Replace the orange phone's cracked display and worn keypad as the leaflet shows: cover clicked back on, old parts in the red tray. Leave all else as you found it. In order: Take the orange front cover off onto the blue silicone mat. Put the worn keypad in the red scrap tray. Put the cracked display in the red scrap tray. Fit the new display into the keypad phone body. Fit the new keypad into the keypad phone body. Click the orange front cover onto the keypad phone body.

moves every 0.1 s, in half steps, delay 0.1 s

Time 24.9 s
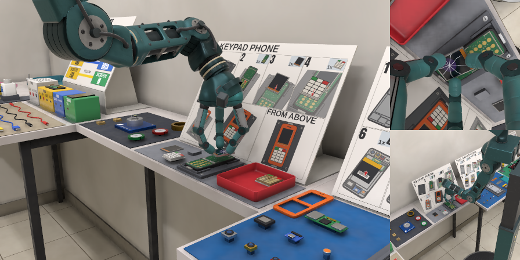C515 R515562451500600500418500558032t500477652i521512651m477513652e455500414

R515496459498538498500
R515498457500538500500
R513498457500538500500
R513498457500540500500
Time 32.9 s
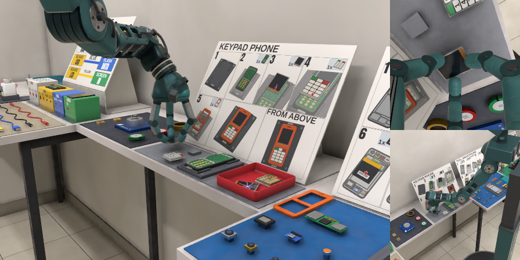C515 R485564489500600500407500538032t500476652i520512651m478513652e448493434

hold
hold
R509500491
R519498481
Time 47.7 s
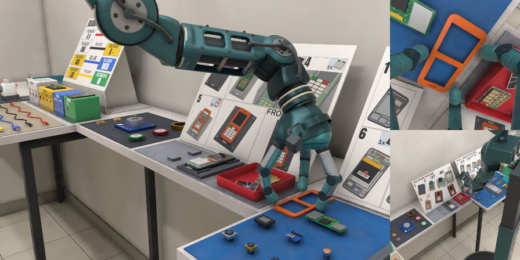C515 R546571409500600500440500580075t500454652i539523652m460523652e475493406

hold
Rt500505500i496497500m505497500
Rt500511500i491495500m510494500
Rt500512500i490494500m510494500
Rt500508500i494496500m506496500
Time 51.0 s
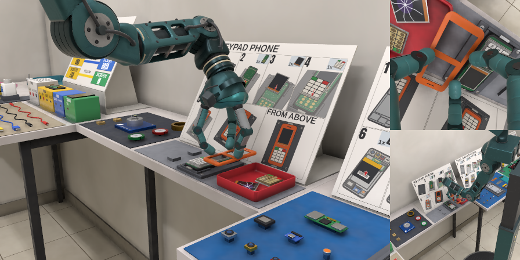C515 R513561450502600499438502579047t500463653i525515651m475515651e456499417

R452508562500500500500
R471516536
R489520513
R500516500
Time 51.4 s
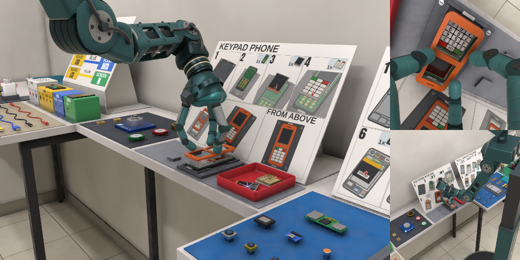C515 R506563459503600498438503579047t500463653i525515651m475515651e454498421

hold
hold
hold
R500504500
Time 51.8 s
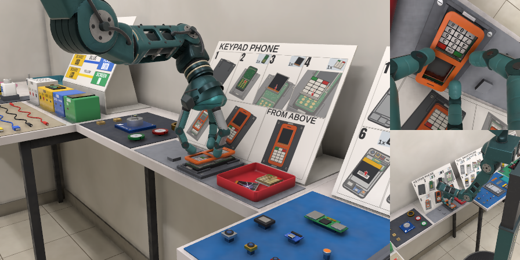C515 R506564459502600499438502579047t500463653i525515651m475515651e455497421

R500508500498498500500
R502508500
R502506500498500500500
R500506500
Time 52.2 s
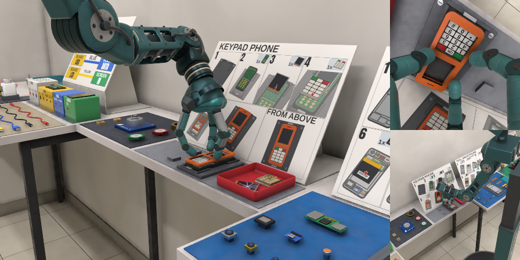C515 R506566459502600497438503578047t500463653i525515651m475515651e455497422

R500506500
R500506500
R500510500
R500514500
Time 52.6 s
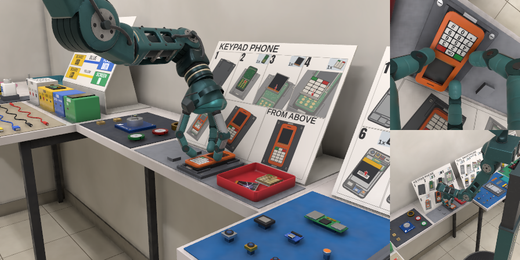C515 R506566459502600497438504578047t500462653i525515651m475515651e455497422

R500518500
R500520500
R500522500
hold
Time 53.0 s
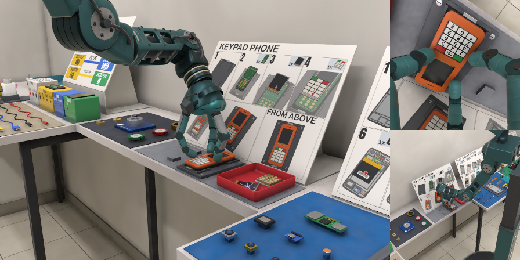C515 R506567459503600497438505578047t500462652i525514650m475514650e456497423

hold
R502514498
R502508498
R502504498
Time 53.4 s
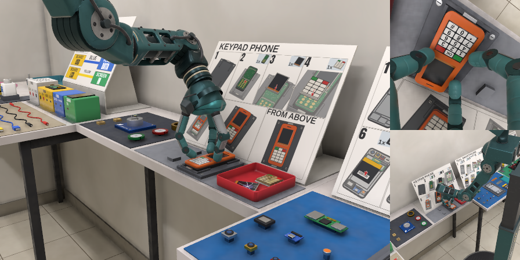C515 R506567459503600496438505578047t500462652i525514651m475514650e455497423

R502498498
R502496498
R502496498
hold
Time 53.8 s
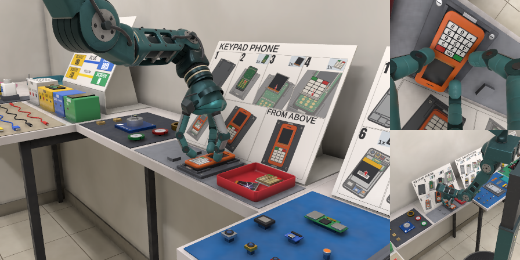C515 R506567459502600497438504578047t500462652i525514651m475514651e455497422

hold
Rt500510497i497498498m503498498
Rt500501499i505503500m495503500
Rt500492500i515508502m485508502
R500494500t500488500i518510502m482510502
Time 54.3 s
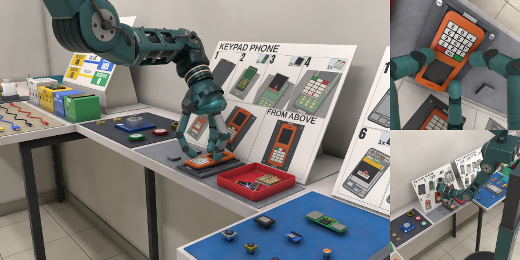C515 R506566459502600497438504578053t500462652i529517651m471517651e455497422

R498490500
R498480500
R498468498500498500500
R494456494500494500500
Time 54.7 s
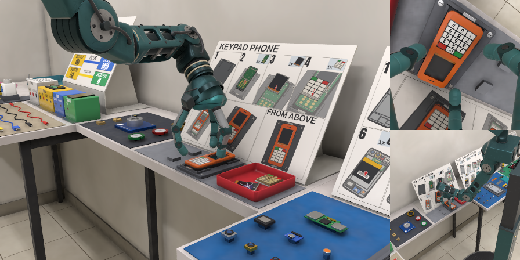C515 R506563459502600497438503578081t500451652i542524653m458524652e455497422

R483446485502484502500
R474440480502476504500
R470440476502472504500
R472444478502472502500
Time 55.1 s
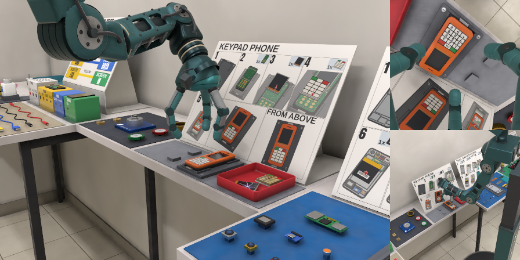C515 R502550455501600499427501568082t500450652i543525653m457525652e449501415

R479458484500480502500
R487474489500488502500
R496488496500494502500
hold
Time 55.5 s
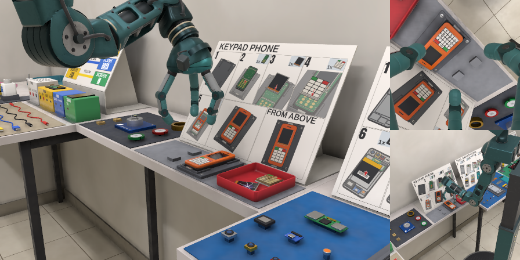C515 R498544452500600500420500560082t500450652i543525653m457525652e447502411

hold
hold
hold
hold
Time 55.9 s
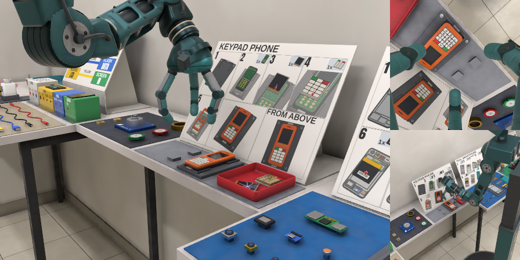C515 R499544452500600500420500560082t500450652i543525653m457525652e447502411

hold
hold
hold
hold
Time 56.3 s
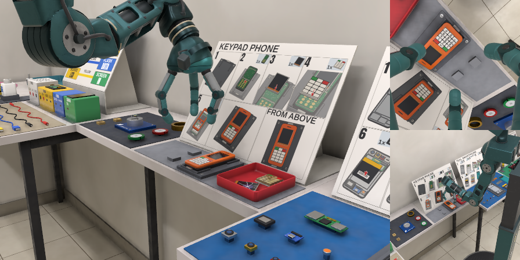C515 R499544452500600500420500560082t500450652i543525653m457525652e447502411

done
